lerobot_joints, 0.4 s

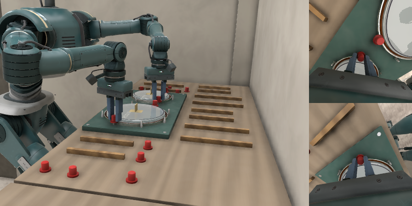R joints 77 60 -81 127 -96 92 -1, 357 -222 43, 0 0 -100, -92 39 0, 20. L joints 98 24 -104 98 -85 78 12, 446 62 44, 0 0 -100, -87 -49 0, 24. Torso joints 281. Base. Camera 668 -1174 372, -18 95 -27, 98 20 3
{"right_j1.pos": 77.3, "right_j2.pos": 60.4, "right_j3.pos": -81.0, "right_j4.pos": 127.3, "right_j5.pos": -96.3, "right_j6.pos": 91.9, "right_j7.pos": -0.9, "right_grip.pos": 18, "left_j1.pos": 97.8, "left_j2.pos": 23.9, "left_j3.pos": -104.0, "left_j4.pos": 98.2, "left_j5.pos": -84.6, "left_j6.pos": 78.3, "left_j7.pos": 12.4, "left_grip.pos": 21, "t1.pos": 281.4, "forward.pos": 0.0, "left.pos": 0.0, "turn_left.pos": 0.0}

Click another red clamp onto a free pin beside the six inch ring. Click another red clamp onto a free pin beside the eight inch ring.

{"right_j1.pos": 77.9, "right_j2.pos": 60.4, "right_j3.pos": -80.6, "right_j4.pos": 127.2, "right_j5.pos": -95.3, "right_j6.pos": 92.5, "right_j7.pos": -1.0, "right_grip.pos": 29, "left_j1.pos": 98.0, "left_j2.pos": 24.0, "left_j3.pos": -103.8, "left_j4.pos": 98.2, "left_j5.pos": -84.3, "left_j6.pos": 78.6, "left_j7.pos": 12.3, "left_grip.pos": 21, "t1.pos": 281.4, "forward.pos": 0.1, "left.pos": 0.0, "turn_left.pos": 0.0}
